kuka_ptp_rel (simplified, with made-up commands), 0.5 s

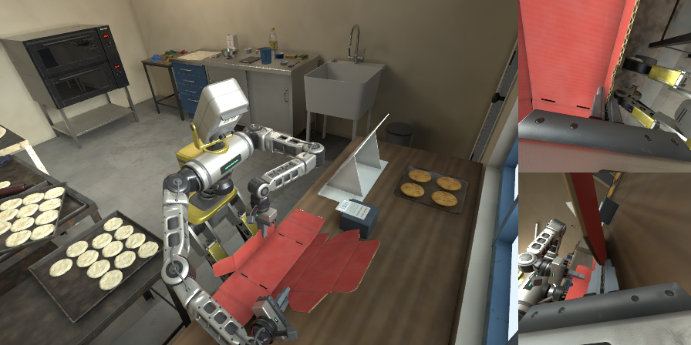R joints 64 44 -70 44 -26 96 -53, 514 -239 71, -12 98 -17, 65 -6 -76, 3. L joints 88 4 -89 109 -95 88 16, 303 -77 57, 5 -8 -100, -100 -2 -4, 3. Torso joints 312. Base. Camera 798 -638 865, -53 62 -57, 79 60 -9

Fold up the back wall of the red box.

R: PTP_REL {A1 -5.42, A2 5.11, A3 5.85, A4 3.39, A5 -0.23, A6 0.57, A7 -23.12}
R: GRIP(0.0)
L: PTP_REL {A1 0.06, A2 -8.19, A3 -1.61, A4 -9.83, A5 0.68, A6 1.63, A7 -1.67}
L: GRIP(0.0)
